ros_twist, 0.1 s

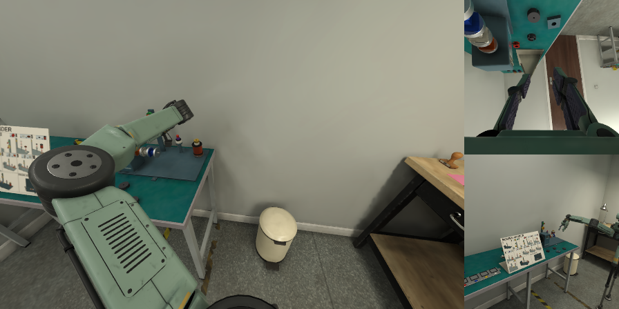R 694 475 234, -23 84 -48, -97 -21 10, 42. Base. Camera 243 12 553, 80 11 -58, 14 -99 0

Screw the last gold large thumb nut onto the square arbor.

twist: {linear: {x: -0.013, y: 0.031, z: 0.001}, angular: {x: -0.04, y: -0.18, z: 0.18}}
gripper: {position: 0.042}
cmd_vel: {linear: {x: 0.000, y: 0.000}, angular: {z: 0.00}}
